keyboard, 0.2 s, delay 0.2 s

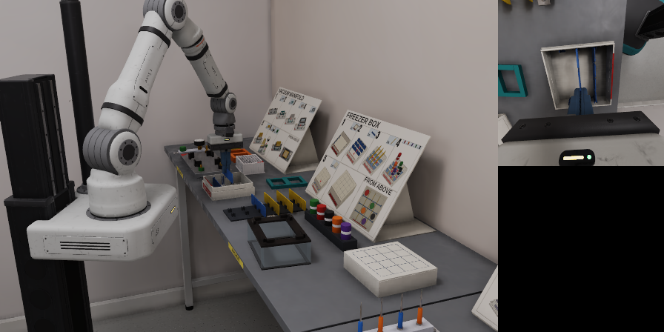R -91 485 1616, -1 100 0, -95 -1 -31, 1. Base. Camera 1410, -1 28 96, 100 3 0

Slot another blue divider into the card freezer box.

> f5 x1
